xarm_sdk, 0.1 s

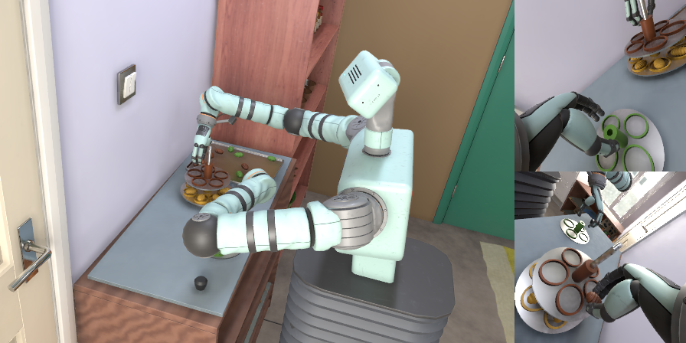R 582 -244 121, 2 0 -100, 3 100 0, 16, tips 13 24 104, 18 52 105, 3 53 105. L 416 7 86, 1 -14 -99, -100 -4 0, 45, tips 13 -10 104, 18 -68 105, 3 -68 105. Base. Camera 94 1142 948, 18 -85 -50, -95 -27 12
right.set_servo_cartesian([581.8, -244.0, 121.4, 179.8, 1.0, 178.1])
right.set_gripper_position(170)
right.move_thumb(12.9, 23.8, 104.0)
right.move_index(17.8, 52.3, 105.0)
right.move_middle(3.4, 52.8, 105.1)
left.set_servo_cartesian([415.8, 7.3, 85.5, -179.9, -8.2, -87.7])
left.set_gripper_position(474)
left.move_thumb(12.7, -10.4, 104.5)
left.move_index(17.8, -68.2, 105.4)
left.move_middle(3.4, -67.6, 104.8)
base.move(0.0, 0.0, 0.0)

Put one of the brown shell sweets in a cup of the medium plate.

right.set_servo_cartesian([583.9, -216.6, 113.5, 179.4, 0.0, 179.9])
right.set_gripper_position(13)
right.move_thumb(13.7, 30.6, 102.2)
right.move_index(17.6, 48.8, 103.9)
right.move_middle(3.5, 51.0, 104.2)
left.set_gripper_position(475)
left.move_thumb(12.8, -9.8, 104.5)
left.move_index(17.7, -67.9, 105.4)
left.move_middle(3.4, -66.8, 104.8)
base.move(0.0, -0.1, 0.0)
